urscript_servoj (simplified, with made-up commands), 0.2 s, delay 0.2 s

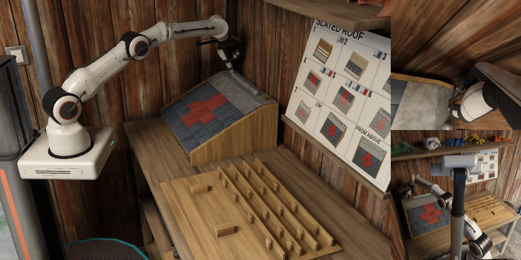R joints -41 58 37 9 56 -78, 670 629 234, 30 3 -95, 2 100 4, 6, tips 19 46 177, 22 85 178, 9 62 106, -14 57 94, -30 55 85. Torso joints 575. Base. Camera 689 -1356 928, -9 88 -46, 100 8 -4
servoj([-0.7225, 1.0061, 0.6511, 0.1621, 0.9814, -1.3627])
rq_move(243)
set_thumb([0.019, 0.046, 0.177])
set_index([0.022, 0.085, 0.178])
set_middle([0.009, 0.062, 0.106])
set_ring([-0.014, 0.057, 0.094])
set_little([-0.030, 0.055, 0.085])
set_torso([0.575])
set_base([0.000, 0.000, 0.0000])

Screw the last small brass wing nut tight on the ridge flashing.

servoj([-0.7338, 0.9999, 0.6566, 0.1101, 0.9584, -1.2327])
rq_move(255)
set_thumb([0.025, 0.052, 0.176])
set_index([0.021, 0.084, 0.178])
set_ring([-0.014, 0.057, 0.093])
set_little([-0.030, 0.055, 0.084])
set_base([0.000, 0.000, 0.0002])
